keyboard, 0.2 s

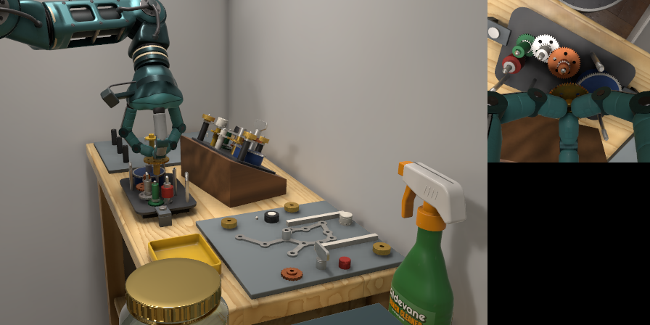R -151 300 907, 0 100 0, -33 0 94, 6, tips 0 -11 137, 10 6 137, -10 6 137. Base. Camera 379, 0 32 95, 100 -1 0

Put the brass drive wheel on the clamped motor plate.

> f4 x6
